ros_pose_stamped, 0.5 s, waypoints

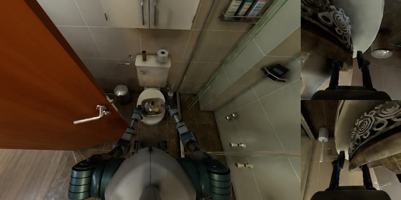R 620 -149 490, 53 25 -81, -24 96 14, 35. L 589 97 492, 58 -8 -81, -6 99 -15, 35. Base. Head 0 62. Camera 128 -1 1540, 47 0 -88, 0 -100 0
right_pose: {position: {x: 0.6203, y: -0.1494, z: 0.4897}, orientation: {x: -0.097, y: 0.947, z: 0.102, w: 0.290}}
right_gripper: {position: 0.0349}
left_pose: {position: {x: 0.5890, y: 0.0973, z: 0.4916}, orientation: {x: -0.052, y: 0.950, z: -0.061, w: 0.303}}
left_gripper: {position: 0.0351}
base: {forward: 0.0000, left: 0.0000, turn_left: 0.000}
head: {pan: 0.000, tilt: 1.080}

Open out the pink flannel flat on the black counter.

right_pose: {position: {x: 0.6202, y: -0.1478, z: 0.4894}, orientation: {x: -0.097, y: 0.947, z: 0.101, w: 0.290}}
left_pose: {position: {x: 0.5897, y: 0.1001, z: 0.4908}, orientation: {x: -0.053, y: 0.950, z: -0.061, w: 0.303}}
base: {forward: 0.0001, left: 0.0000, turn_left: 0.000}
head: {pan: 0.001, tilt: 1.080}
